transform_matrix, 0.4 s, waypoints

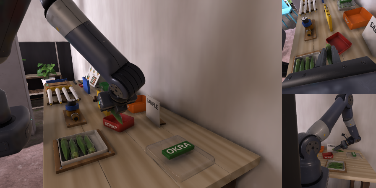R 446 -130 121, 9 82 -57, 99 -4 10, 18. Base. Camera 264 -682 329, 46 85 -27, 88 -48 -2
matrix: -0.059 0.995 0.086 0.446 0.574 -0.037 0.818 -0.130 0.817 0.098 -0.569 0.121; gripper: 0.018
base: 0.000 0.000 0.000

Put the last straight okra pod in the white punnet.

matrix: -0.072 0.996 0.056 0.378 0.552 -0.007 0.834 -0.145 0.831 0.091 -0.549 0.076; gripper: 0.016
